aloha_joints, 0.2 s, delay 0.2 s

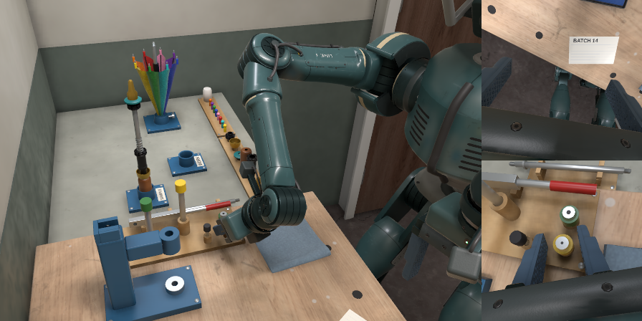R joints 105 14 -124 89 -94 100 -26, 487 -200 838, 7 -70 -71, -99 -10 0, 36. L joints 126 46 -107 98 -64 97 -130, 443 224 1030, 0 0 -100, 0 -100 0, 110. Torso joints 287. Base. Camera 824 343 1440, -46 -68 -57, -83 55 1
[2.206, 0.806, -1.861, 1.710, -1.120, 1.691, -2.273, 1.00, 1.826, 0.248, -2.168, 1.557, -1.639, 1.754, -0.453, 0.33, 0.287, 0.000, 0.000, 0.000]

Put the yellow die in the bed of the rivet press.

[2.206, 0.805, -1.861, 1.710, -1.120, 1.691, -2.273, 1.00, 1.827, 0.248, -2.168, 1.558, -1.638, 1.754, -0.453, 0.12, 0.287, 0.000, 0.000, 0.000]
